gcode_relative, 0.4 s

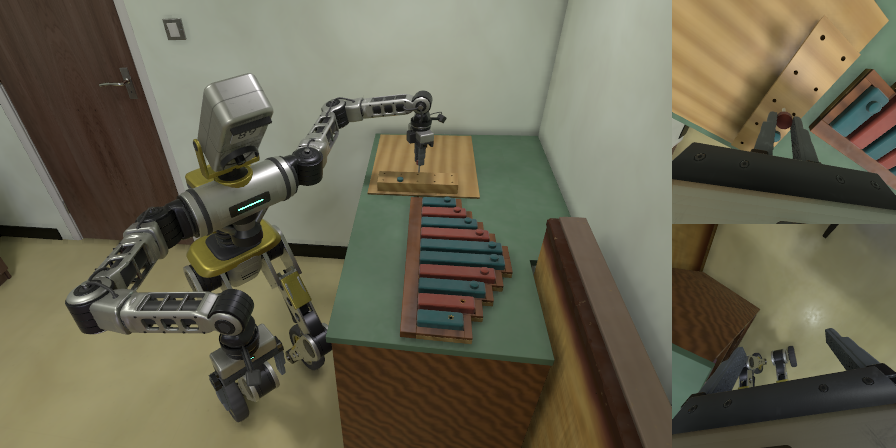R 502 -229 899, 0 0 -100, 0 -100 0, 110. L 92 652 896, 0 0 -100, 92 -40 0, 21. Base. Camera 1030 -365 1652, -66 45 -60, 61 79 -7

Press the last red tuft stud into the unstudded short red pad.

T2 G91 G1 X73.4 Y-52.1 Z5.7 A-0.3 B-0.1 C0.5 S0.0
